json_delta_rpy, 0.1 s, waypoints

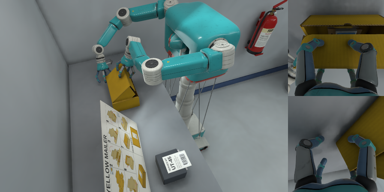R 565 -182 40, 1 48 -88, 10 87 48, 80, tips 0 -46 123, 46 0 123, 0 47 123, -46 0 123. L 442 -64 159, 37 -1 -93, -64 72 -27, 81, tips 0 47 123, 47 0 123, 0 -47 123, -47 0 123. Base. Camera 545 787 891, -16 -64 -75, -95 31 -6

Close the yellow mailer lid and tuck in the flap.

{"right": {"position": {"x": -0.4, "y": 0.5, "z": -0.1}, "rotation": {"roll": -0.1, "pitch": -0.1, "yaw": 0.4}, "thumb": {"thumb_x": 0.0, "thumb_y": -0.1, "thumb_z": 0.0}, "index": {"index_x": 0.1, "index_y": 0.0, "index_z": 0.2}, "middle": {"middle_x": 0.0, "middle_y": 1.3, "middle_z": -0.4}, "ring": {"ring_x": -0.3, "ring_y": 0.0, "ring_z": 0.0}}, "left": {"position": {"x": -0.9, "y": 0.7, "z": -6.0}, "rotation": {"roll": -0.1, "pitch": -1.2, "yaw": 0.0}, "grip": 0.61, "thumb": {"thumb_x": 0.0, "thumb_y": -0.9, "thumb_z": -0.2}, "index": {"index_x": -4.1, "index_y": 0.0, "index_z": -0.1}, "middle": {"middle_x": 0.0, "middle_y": 1.9, "middle_z": 0.1}, "ring": {"ring_x": 2.0, "ring_y": 0.0, "ring_z": 0.2}}}
